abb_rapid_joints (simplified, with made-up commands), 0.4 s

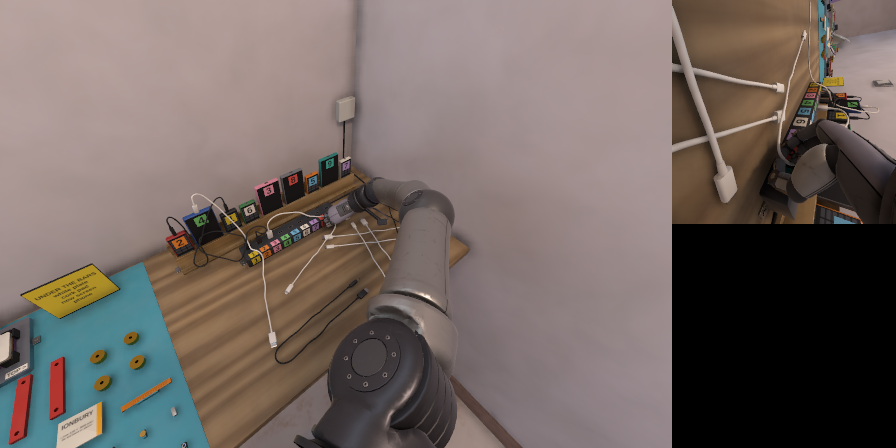R joints 57 88 77 49 2 -55 -153, 371 -611 862, 46 -29 -84, 54 84 0, 0, tips 14 32 91, 17 41 92, 5 36 62, -8 34 55. Torso joints 820. Base. Head -63 46. Camera 86 -75 1493, 31 -61 -72, -89 -45 0
MoveAbsJ [57.2,87.7,77.1,48.6,2.1,-54.8,-153.2], v10, fine, tool0;
g_MoveTo 0.0;
Set_thumb [14.0,31.6,91.2];
Set_index [16.7,40.9,91.8];
Set_middle [5.4,36.5,62.2];
Set_ring [-8.5,33.6,55.5];
Set_torso [819.9];
Set_base [0.0,0.0,0.0];
Set_head [-63.1,46.3];

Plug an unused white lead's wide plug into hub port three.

MoveAbsJ [59.4,91.1,78.3,53.4,-2.1,-53.3,-150.5], v50, fine, tool0;
Set_thumb [14.9,38.6,87.3];
Set_index [17.7,34.3,87.0];
Set_middle [5.4,36.5,60.2];
Set_ring [-8.5,33.6,53.5];
